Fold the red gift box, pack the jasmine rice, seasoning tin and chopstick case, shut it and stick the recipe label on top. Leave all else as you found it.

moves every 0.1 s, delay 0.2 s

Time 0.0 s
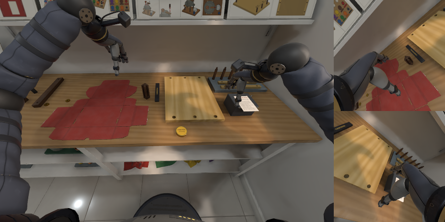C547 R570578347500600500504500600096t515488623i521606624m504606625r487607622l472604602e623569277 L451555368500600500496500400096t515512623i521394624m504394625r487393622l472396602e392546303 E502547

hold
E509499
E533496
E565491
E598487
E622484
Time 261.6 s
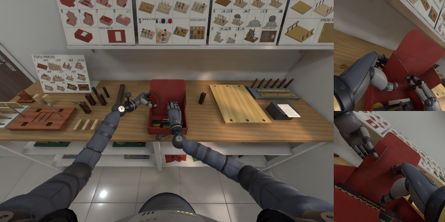C548 R504634371489554583493416554096t516491624i521606624m504606625r488607622l472605602e579621274 L480621382591538515514506401062t515492624i521416626m504415626r487415622l473413609e415619276 E500548

L484497500502494501500
Rm500501500 L478496496503491501500t500499501
L473497495505489501500
L471499493505488501500t500502500
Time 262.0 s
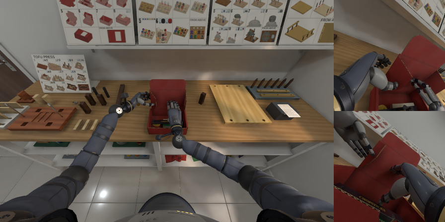C548 R504634371489554583494416554096t516491624i521606624m504606625r488607622l472605602e578621274 L473619382589538525523510403061t515491625i521416626m504415626r487415622l473413609e412620272 E500548

L473501487503492501500t500500499
L479502482502496501500
Rm500501500 L489502488t500499500
hold
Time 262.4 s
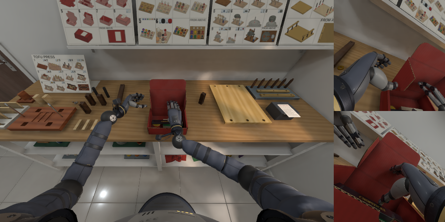C548 R504634371489554583494416554096t516491624i521606624m504606625r488607622l472605602e578621274 L461618376584538538535516408061t515491624i521416626m504415626r487415622l473413609e409624261 E500548

hold
Rm500501500 L501502503
L500497502501501503500
L502479501507505515500
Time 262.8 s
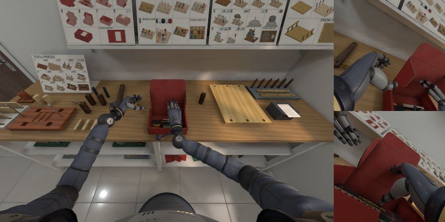C548 R503634371489554583494416554096t516491624i521606624m504606625r488607622l472605602e578621274 L460619375584538538535516408061t515491625i521416626m504415626r487415622l473413609e408624259 E500548

Rm500502499 L505461501512510527500
L507454500515512532500
L508455499515513533500
L509457499515513533500
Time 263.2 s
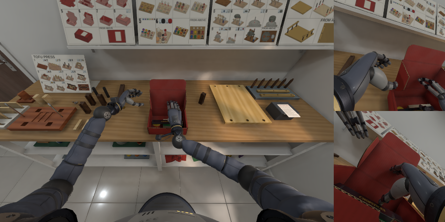C548 R504634371489554583494416554096t516491624i521606624m504607625r488607622l472605602e579621274 L462605375573558537514540409060t515491625i521416626m504415626r487415622l473413609e400616267 E500548

L513457500514511532500
L522457505510506531500
Rm500500501 L531459513506500529500
L539466522500491522500
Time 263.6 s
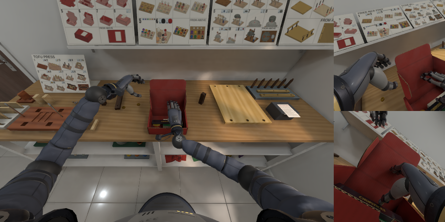C548 R504634371489554583493416554096t515491624i521606624m504607625r488607622l472605602e579621274 L467587375544579541477555419060t515491625i521416626m504415626r487415622l473413609e396602282 E500548

L544472529495484514500
L545477533493481510500
Rm500499500 L542482534493481508500
L536493537494484505500
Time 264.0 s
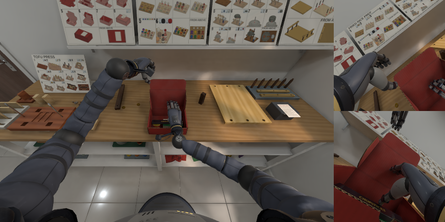C548 R503634371489554584493416553096t515491624i521606624m504607625r488607622l472605602e578621274 L483574385514589543480545413060t515491625i521416626m504415626r487415622l473413609e418590306 E500548

L529504539494487503500
L522516534494490501500
L516524525496493500500
L509531512498496499500
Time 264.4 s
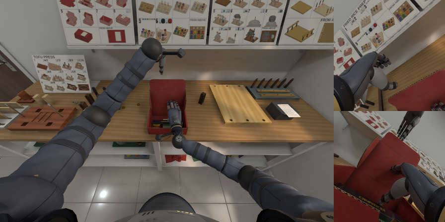C548 R503634371489554583494416554096t516491624i521606624m504607625r488607622l472605602e578621274 L495573399501593536496536407060t515491625i521416626m504415626r487415622l473413609e440578315 E500548

Rm500499500 L504533500
L503524489
Rt499472486 L504513482e493513495
Rt499473486 L504507478498500500500
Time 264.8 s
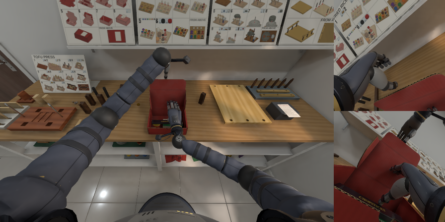C548 R504634371489554583494416554096t515491624i521606624m504606625r488607622l472605602e579621274 L498584399500594534500534406060t515490625i521416626m504415626r487415622l473413609e442583313 E500548

L503507478
Rm500501500 L502506479496500500500
L501508479495500500500t501504500
R502514502497499499500r500502500 L501511481493500500500
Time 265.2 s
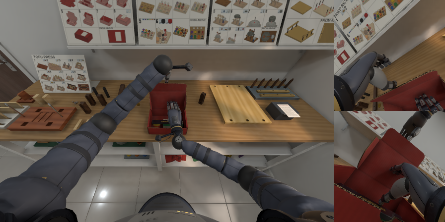C548 R504634370489552585494415552096t515492624i521606624m504605625r488606622l472605602e578622274 L499586389500595532499532405056t514487625i521416626m504415626r487415622l473413609e440587311 E500548

Rm500503500 L501514484491500500500t502507499
Rt499473486 L501510491t501508499
Rt499473487m500504500r499503499 L501506498t501511500
Rr499504499 Lt501514500
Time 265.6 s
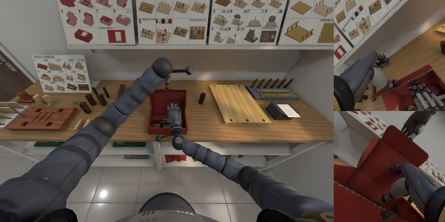C548 R504634370489552585494414551096t515492624i521606624m504604625r488605622l472605602e578622274 L499590381500597524500524403053t515483624i521416626m504415626r487415622l473413609e439590310 E500548

Rm500505500 Lt501515500
Rt500474487 Lt502516500
Rm500505500r499505499
Rt500474488m500506500 Lt501516499
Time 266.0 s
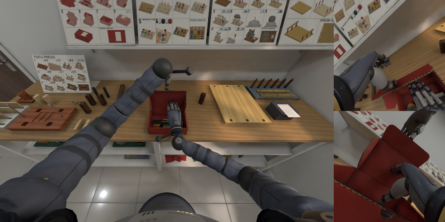C548 R503634370489552585494414551096t514493624i521606624m504604625r488605622l472605602e578622274 L499590381500597524500524403056t515486624i521416626m504415626r487415622l473413609e439590310 E500548

hold
Rt501474488r500505499 Lt501515499
Rr500505499 Lt501514499
Rm500506499
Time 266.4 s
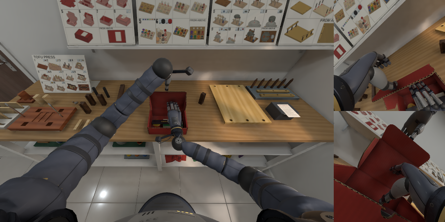C548 R503634370489552585494415552096t514494625i521606624m504605626r487606622l472605602e578622274 L499590381500597524500524403060t515490624i521416626m504415626r487415622l473413609e439590310 E500548

Rr499506499
Rt502474488m500507499
Rr499506498 L501507500497500500500
Rm500507499 L501513494494500500500t500513499
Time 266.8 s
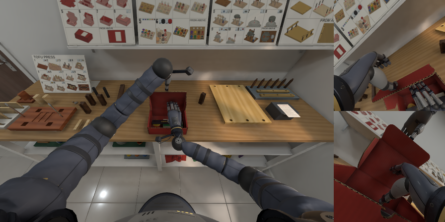C548 R503634370489552585494415552096t514494625i521606624m504605626r488606622l472605602e578622274 L499590381500597524500524403060t516491624i521416626m504415626r487415622l473413609e439590310 E500548

Rr499506498 L501520490492501500500
Rt502474489 L501525492490501500500t500512499e498504498
Rm500507499r499506498 L500525497490500500500t500509499e497500500
Rt502475489 Lt500504499e498499501
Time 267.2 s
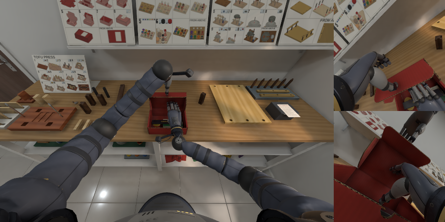C548 R503634370489553584493415552096t515493625i521606624m504606626r487608622l472605602e578622274 L500596377500599514499514401066t516497624i521416626m504415626r487415622l473413609e439591310 E500548

Rr500502499 L500507503498500500500t500499499
Rt502476489m500502499r500498500 Lt500495500
Rm500499500r501496501 Lt499492501
Rm500497500r501496501 L500501503t499493502
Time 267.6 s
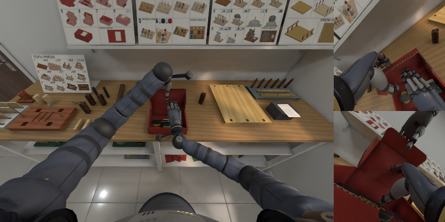C548 R504634370489554583493416554096t515491624i521606624m504612625r487611620l472605602e579621274 L499599376500600509499509400067t516498623i521416626m504415626r487415622l473413609e439591309 E500548

hold
Rt502477490m500496501 L500495503t500494501i500506500m500507500r500506500l500507500e498493503
Rt502478490 L500480503t500489500i500511500m500511500r500511500l500511500e495479510
L500467503t500490500i500506500m500505500l500505500e492467514
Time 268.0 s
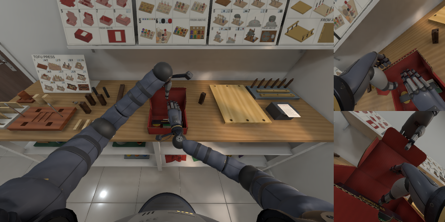C548 R504634370489554583493416554096t516491624i521606624m504608625r488607621l472605602e579621274 L500598376500600509499509400058t515490625i521417626m504417626r487416622l473415609e438590310 E500548

L499463503t500497500i500505500m500505500l500504500e491460515
L499466507502500500500t500497500e492465511
Rt502478491 L499475517509500500500t500495499i500505499m500503499e494479506
L500486526513500500500t500498500i500501500m500501500e497492502
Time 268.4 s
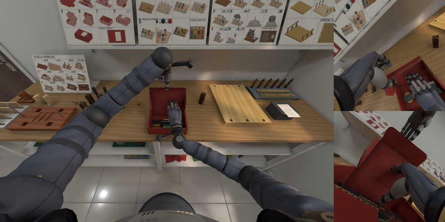C548 R504634370489554583493416554096t516491624i521606624m504607625r488607621l472605602e579621274 L499583377500599511499511401042t515482625i521426626m504426626r487426622l473423609e435575316 E500548

Rt501479491 L500499531510500500500e500499500
Rt501478491 L500506529506500500500t500501500e503500500
Rt501477490 L500506518503500500500
hold
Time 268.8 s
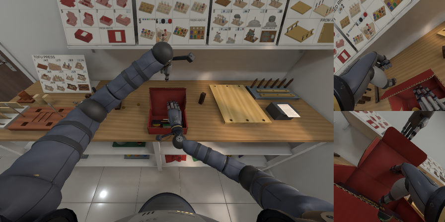C548 R504634370489555583493416554096t516492624i521606624m504606625r488607621l472605602e579621274 L499580388500597525499525403038t515480625i521427626m504427626r487426622l473424609e435573316 E500548

Rt501476490
Rt501476489
Rt501475489
Rt501474488
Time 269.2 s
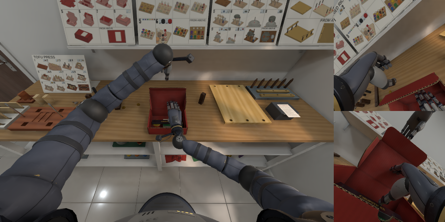C548 R504634370488555583493416554096t516491624i521606624m504606626r488607621l472605602e579621274 L499580389500597526499526403038t515480624i521427626m504427626r487426622l473424609e435573316 E500548

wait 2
Li500499500
Rt500474487
Rm500501499
hold
Rt501475488
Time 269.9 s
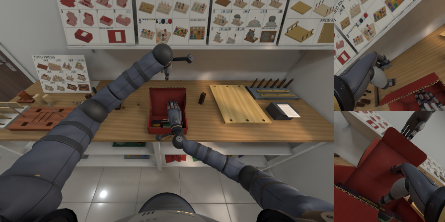C548 R504634370488554583493416554096t516490624i521606624m504606625r488607621l472605602e579621274 L499580389500597526499526403039t515480624i521426626m504427626r487426622l473424609e435573316 E500548

hold
Rt501476488
hold
Rt501477489m500500501
R501515501
hold
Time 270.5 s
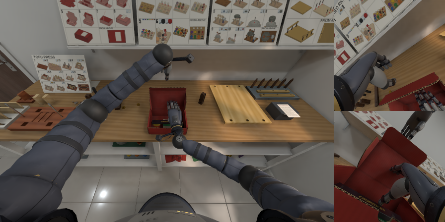C548 R504634371488554583493416554096t516491624i521606624m504606625r488607621l472605602e579621274 L499580389500597526499526403039t515480624i521426626m504427626r487426622l473424609e435573316 E500548

Rt500478490
Rt500479490 L500504503498500500500
L501515501491500500500
Rt501479491 L502526499484500500500
Rt501479491 L502528495484500500500
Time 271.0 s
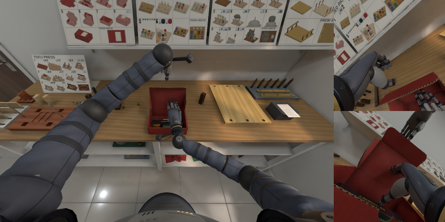C548 R503634370488554583493416554096t515492624i521606624m504607626r488607621l472605602e579621274 L499581389500597524499524403039t515480624i521426626m504427626r487426622l473424609e436573316 E500548

Rt501480491 L501523491489500500500
L500519488493500500500
L499517486495500500500t500501500
Rt501481492 L500519488494500500500t499503501
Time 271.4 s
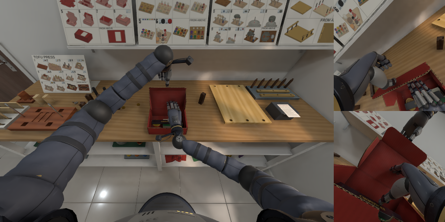C548 R503634370488555583493416554096t516492624i521606624m504606626r488607621l472605602e579621274 L500591384500600504499504400038t515479624i521426626m504427626r487426622l473424609e438576315 E500548

L500521491491500500500t499507501
Rt502481492m500501500 L500523496488500500500t498511501
Rt502482492 L500524500486500500500t498514501
L500518503490500500500t498513501
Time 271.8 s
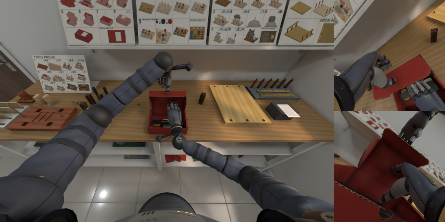C548 R503634370489553584493415553096t515493625i521606624m504606625r488607621l472605602e579622274 L500598378500600494499494400037t515478624i521426626m504427626r487426622l473424609e438579315 E500548

Rt502482493m499501500 Lt500506500
Rt502482493 Lt501495499m499500499
Rt502483493 Lt502489499
Rt502483493 Lm499500499
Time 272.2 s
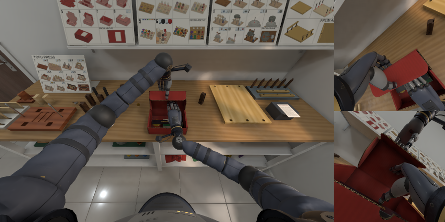C548 R503634370489553584493415553096t516494625i521606624m504606625r488607621l472605602e579622274 L500603377500598483499483402051t513491625i521426626m504426626r487426622l473424609e440579315 E500548

Li500502499
Rt502483494 Li500504498m500503499r500501499
Rt502484494 Li500505498m501504500
hold
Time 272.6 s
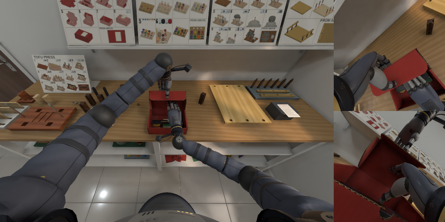C548 R503634370489554583493416553096t516494625i521606624m504607625r488607621l472605602e579622274 L500603377500599483499483401047t514487625i521425625m503425625r487425622l473424609e440579315 E500548

hold
L500503503i500500502m500501501
Rt503485494m500500501 Li499502502
hold
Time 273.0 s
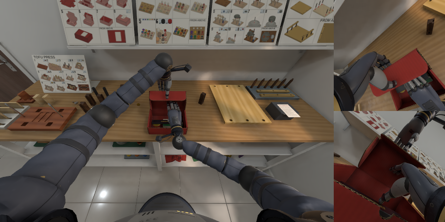C548 R503634370489554583493416553096t516495625i521606624m504607625r488607621l472605602e579622274 L500603377500599483499483401046t514486625i521426625m504426625r487426621l473424609e440579315 E500548

Lt501497500i500503500m500502499r500499500l500501500
Rm499499501 Lt501493500i500503499l500503500
Rt502485495 L500505502
Li500503499m500501500
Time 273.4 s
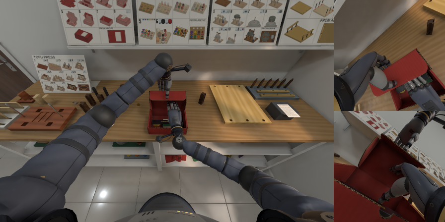C548 R504635370489554584493416553096t516495625i521606624m504607625r488607621l472605602e579622274 L500603378500599483499483401045t514486625i521426626m504425626r487425621l472425609e440579315 E500548

Rt502486495 L500504502t501493500
Rt503486495 Lt501487498i500507499m500503499l500504500
Rm500499500 Lt503471493i500516497m500508498r500503500
Lt505458484i499524493m500512496r500505500
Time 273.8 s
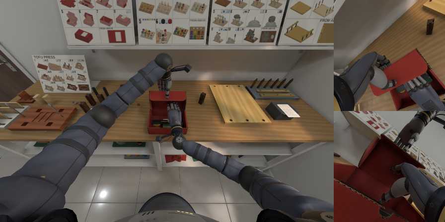C548 R503635370489554583492416553096t516495625i521606624m504606626r488607621l472605602e579622274 L500603377500599483499483401042t514482625i521426626m504425626r487425621l472428609e440579315 E500548

Lt504467487m500510497
Lt502485495i499518495m500509498r500503500l500504500
Rm499501500 Lt499502502i500513497m500506499r500502500l500505500
Rt503486495r499500501 Lt499508504i500509499m500504500
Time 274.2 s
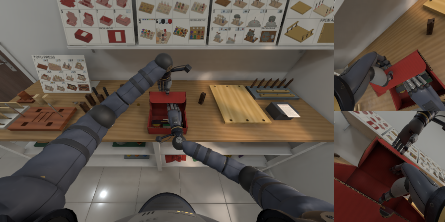C548 R503635370489553584492415553095t516496625i521606624m504605625r488607621l472605602e579622274 L500603377500599483500483401010t516457618i520433625m504432624r487430621l472431609e440579315 E500548

Lt499510504i500506499m500502500
Rm499502500 Lt498512503i500503499m501500500
Rt503486495
Lt500507501i500502499m500499500
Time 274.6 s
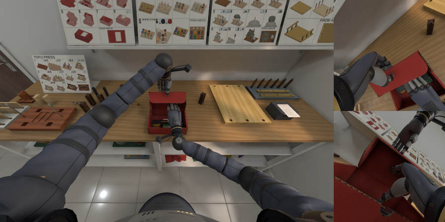C548 R503635370489553584492415552094t516496625i521606624m504605625r488607622l472605602e579622274 L500603378500599483500483401019t515467622i521433625m504433625r487431621l472435609e440579315 E500548

Li500502500r500499500
Rm500502500r498500500 Lt501504501i500502500
hold
Rt503486495 Lt501503501
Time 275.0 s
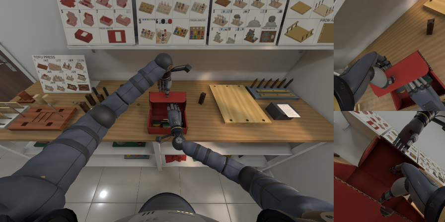C548 R504635370489553584492415553094t516496625i521606624m503606625r488607622l472605602e579622274 L500603377500599483500483401027t514473623i521432626m504431625r487430621l472435609e440579315 E500548

Lr500499500
Rm501502500r498499500 Li500502499
R501509504501500501500
R501507502503500501500t503487495
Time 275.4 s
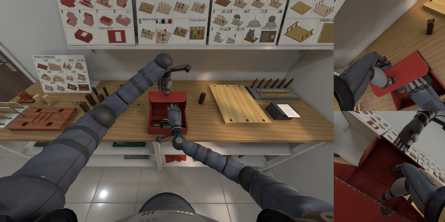C548 R504635370489553584492415553094t516497625i521606624m503606625r487607622l472605602e579622274 L500603377500599483500483401029t515475624i521431626m504431625r487430621l472435609e440579315 E500548

R501503502 Li500502500r500499500
R500500502499500500500r501501500
R500497501498500500500m500504499
R500494500498500500500
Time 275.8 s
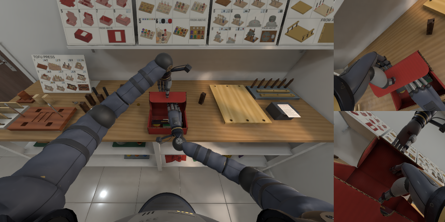C548 R504634369489551585493414551096t518493624i521606624m505604626r486606622l472605602e579622272 L500603377500599483500483401029t515476624i521433625m504431625r487429621l472435609e440579314 E500548

Rm500505499r501502499
R500498501t498498500m499504499 Lr500499500
Rt497502502
Rt497503502m499504499
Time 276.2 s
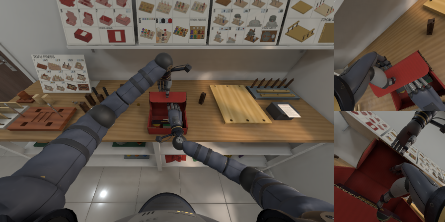C548 R504633369489553584493415552096t519484621i521606624m504606625r488607621l472605602e579622272 L500603377500599483499483401029t515476624i521433625m504431625r487428621l472435609e440579314 E500548

R500500500497500499500t498508502i500493501m500497500r500495500l500497502
R500501497486501498500t499514502i500485501m500488500r500487500l500491505
R499502494474501497500t499512501i500486500m500487500r500487500e503494510
R497499490468500496500t499506500i500496500m500488500r500489500l501491504e503488520
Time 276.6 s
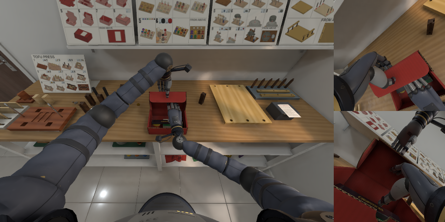C548 R504633368490560580492420559090t516494624i521597626m504602625r488601621l472601604e580622272 L500603377500599483499483401030t515477624i521433625m504431625r487428621l472435609e440579314 E500548

R498495488466501496500t500504500i500498500m500495500l500496502e498485526
R500493486466502496500t500501500i500498500m500500501l500496501e493484527 Lt500499500
R502492482467501497500t500510500i500492500m500499500e491485524
R508495472472500503500t500503500i500499500m500498500e503492508
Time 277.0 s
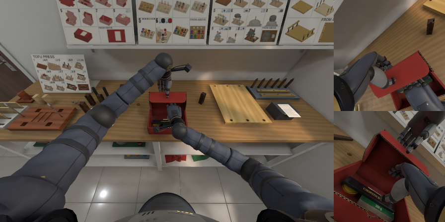C548 R504632362495590543491457590074t515502625i521590625m504591625r488590621l472592608e579616282 L500603377500598483499483402030t515477624i521434625m504431625r487428621l472435609e440579314 E500548

R517500464479500509500t500509500i500496500m500496499
R532504469486502518500t500497500i500503500m500499500 Lt500500501i500496500m500498500r500501500l500491500
R543505480490504526500t500497500 Lt500500501
R549505492491505530500 Lt500499500
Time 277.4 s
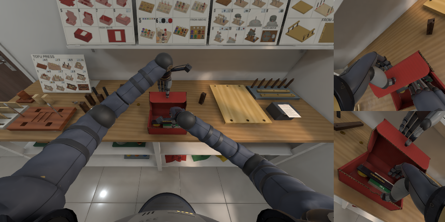C548 R511631348483598512495486599064t515509625i521586625m504589625r488590621l473588610e587615278 L500603377500598483499483402031t515477624i521433625m504431625r487428621l472433609e441579314 E500548

R548505501491504531500 Lt500499499
R541506511492504529500
R531507519494504524500
R515508527496503514500
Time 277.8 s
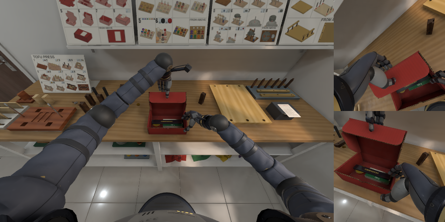C548 R529633347443582503504499600070t515505625i521589625m504589625r488590621l473588610e606611261 L500603377500598483499483402034t514478624i521430625m504430625r487428621l472426609e440579314 E500548

R501508530 Lt501498500
R494511520
R495513507
R497511499 Lt501498500
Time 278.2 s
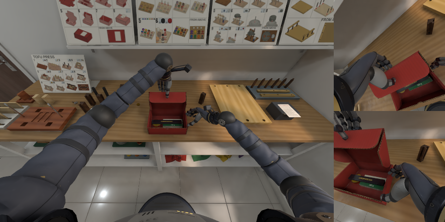C548 R532636357433574502506503600071t516504625i521589625m504589625r488590621l473588610e605611264 L500603377500598483499483402034t515478624i521430625m504430625r487428621l472426609e441579314 E500548

Rt497502500
Rt496502500i499500500
Rt494502500
Lt502499500
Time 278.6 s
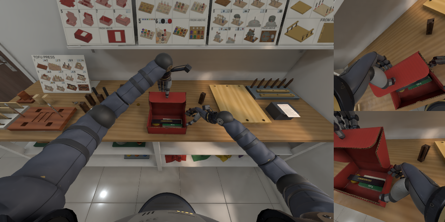C548 R531637358433574502506503600071t519503624i522589625m504589625r488590621l473588610e604612265 L500603377500599483499483401033t514477624i521430625m504430625r487428621l472426609e440579314 E500548

Rt493503500i499500500 L500502501
L500503498502500500500t503499500
Rt492503500i498500500 L499504495505500500500t503499501e489506497
Rt492504500 L499505489509500500500
Rt491504499 L500506485513500500500
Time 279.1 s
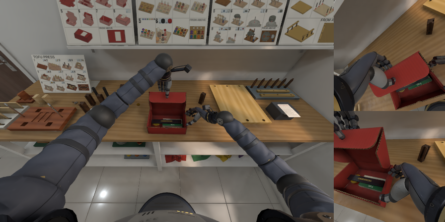C548 R531636358432574502506503600072t518503624i521589625m504589625r488590621l473588610e604611265 L500603376500599485499485401033t514477624i521430625m504430625r487428621l472426609e438580314 E500548

L500509481515500500500
R498510499 L500511479516500500500
Rt493504500 L500513479517500499500
Ri500499500 L500515480518500499500t501501500
